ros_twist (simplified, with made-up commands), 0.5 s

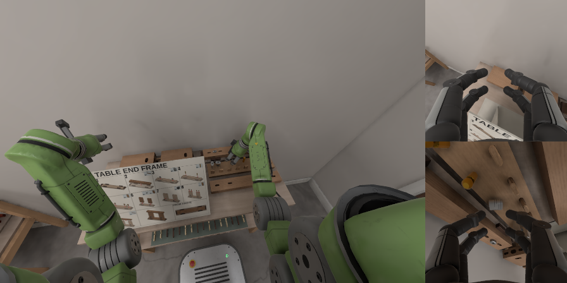R 547 -197 926, 19 28 -94, -82 57 0, 34, tips 18 -25 146, 18 25 146, -18 25 146, -18 -25 147. L 510 355 1178, 66 24 -71, 39 -92 6, 29, tips 18 22 147, 18 -22 147, -18 -22 147, -18 22 147. Base. Camera 110 -13 1589, 65 -11 -75, -17 -98 0

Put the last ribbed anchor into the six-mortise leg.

right_twist: {linear: {x: 0.000, y: 0.001, z: -0.048}, angular: {x: 0.00, y: 0.00, z: 0.00}}
right_gripper: {position: 0.034}
right_thumb: {thumb_x: 0.000, thumb_y: 0.000, thumb_z: 0.000}
right_index: {index_x: 0.000, index_y: 0.000, index_z: 0.000}
right_middle: {middle_x: 0.000, middle_y: 0.000, middle_z: 0.000}
right_ring: {ring_x: 0.000, ring_y: 0.000, ring_z: 0.000}
left_twist: {linear: {x: 0.001, y: 0.000, z: 0.000}, angular: {x: 0.00, y: 0.00, z: 0.00}}
left_gripper: {position: 0.028}
left_thumb: {thumb_x: 0.000, thumb_y: 0.000, thumb_z: 0.000}
left_index: {index_x: 0.000, index_y: 0.000, index_z: 0.000}
left_middle: {middle_x: 0.000, middle_y: 0.000, middle_z: 0.000}
left_ring: {ring_x: 0.000, ring_y: 0.000, ring_z: 0.000}
cmd_vel: {linear: {x: 0.000, y: 0.000}, angular: {z: 0.000}}
